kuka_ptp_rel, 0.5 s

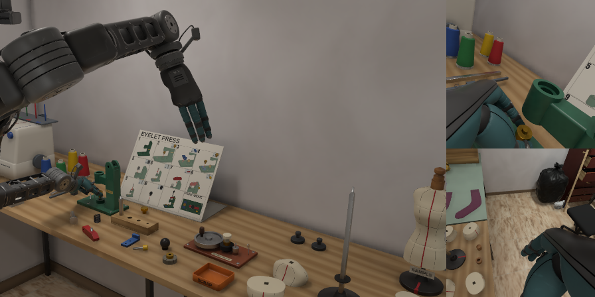R joints 122 11 -99 78 -85 97 -34, 578 12 526, 25 40 -88, 28 -90 -33, 96, tips 15 -12 123, 21 106 124, 4 106 125, -13 107 122. L joints -27 2 57 99 7 -27 83, 212 733 57, 73 27 -62, 35 -94 1, 10, tips 15 -29 124, 16 -63 125, 6 -45 64, -10 -42 56. Torso joints 415. Base. Camera 543 -1082 784, 8 96 -28, 100 -8 3

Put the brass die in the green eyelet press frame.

R: PTP_REL {A1 0.01, A2 -0.04, A3 0.01, A4 -0.09, A5 0.00, A6 0.01, A7 -0.04}
L: PTP_REL {A1 0.56, A2 0.00, A3 -0.03, A4 -0.95, A5 -0.19, A6 0.65, A7 -0.30}
L: GRIP(0.0)
